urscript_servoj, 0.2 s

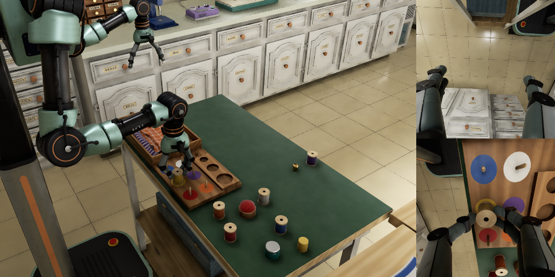R joints -21 17 116 15 -93 7, 301 -299 57, -1 -1 -100, 100 0 -1, 27, tips 0 -23 146, 12 21 147, -12 20 147. L joints 19 17 91 17 -109 0, 505 338 162, 0 0 -100, -100 0 0, 126, tips 0 75 145, 12 -74 147, -12 -74 146. Torso joints 872. Base. Camera -117 -1169 827, 44 71 -56, 84 -54 -2
servoj([-0.3743, 0.2904, 2.0159, 0.2657, -1.6295, 0.1256]) # right
rq_move(201) # right
set_thumb([0.000, -0.023, 0.146]) # right
set_index([0.012, 0.021, 0.147]) # right
set_middle([-0.012, 0.020, 0.147]) # right
servoj([0.3235, 0.2920, 1.5878, 0.2890, -1.9081, 0.0049]) # left
rq_move(0) # left
set_thumb([0.000, 0.075, 0.145]) # left
set_index([0.012, -0.074, 0.147]) # left
set_middle([-0.012, -0.074, 0.146]) # left
set_torso([0.872])
set_base([0.000, 0.000, 0.0000])

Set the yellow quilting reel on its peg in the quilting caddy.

servoj([-0.3737, 0.2904, 2.0161, 0.2656, -1.6304, 0.1255]) # right
rq_move(192) # right
set_thumb([0.000, -0.026, 0.145]) # right
set_index([0.012, 0.024, 0.147]) # right
set_middle([-0.012, 0.024, 0.147]) # right
